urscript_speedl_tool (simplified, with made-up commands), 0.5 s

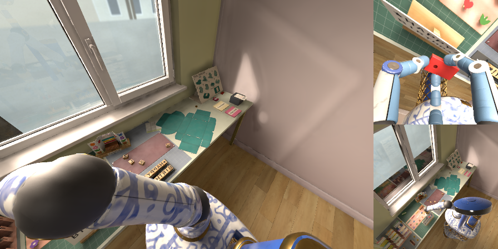R -411 615 122, 0 100 0, 67 0 74, 29, tips 0 -21 146, 20 12 146, -20 11 146. Base. Head -46 44. Camera 1537, 0 69 72, 100 0 0

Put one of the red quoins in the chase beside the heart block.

speedl(in_tool([0.018, 0.273, 0.004, 0.00, -0.01, 0.06]), a=5)
rq_move(233)
set_thumb([0.000, -0.003, 0.001])
set_index([-0.002, 0.000, 0.001])
set_middle([0.002, 0.002, 0.000])
set_base([0.000, 0.000, 0.000])
set_head([0.00, 0.00])
